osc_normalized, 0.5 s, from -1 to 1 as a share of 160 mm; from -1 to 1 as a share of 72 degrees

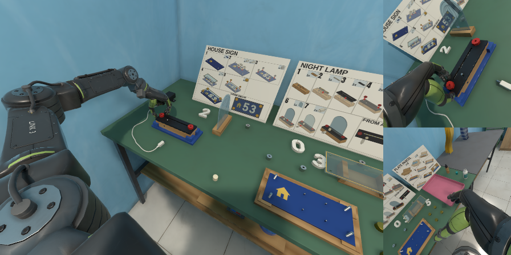R 323 -362 1107, 55 52 -65, 47 -84 -27, 96, tips 15 -12 123, 21 106 124, 4 106 125, -13 107 122, -28 104 102. L 480 552 847, -1 1 -100, -92 38 1, 36, tips 15 -22 124, 24 -72 125, 6 -72 125, -9 -40 66, -21 -39 59. Base. Head 39 41. Camera 85 54 1306, 59 47 -66, 63 -78 0

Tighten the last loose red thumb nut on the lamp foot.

[-0.006, 0.000, 0.002, 0.000, 0.000, 0.000, -1.00, 0.000, 0.000, 0.000, 0.000, 0.000, 0.000, 0.000, 0.000, 0.000, 0.000, 0.000, 0.000, 0.000, 0.000, 0.000, -0.008, -0.006, -0.004, -0.004, -0.001, 0.518, 0.55, 0.004, -0.050, -0.003, -0.005, 0.027, -0.003, 0.000, 0.023, -0.004, 0.000, 0.000, 0.000, 0.000, 0.000, 0.000, 0.000, 0.000, 0.000, 0.000, 0.000]
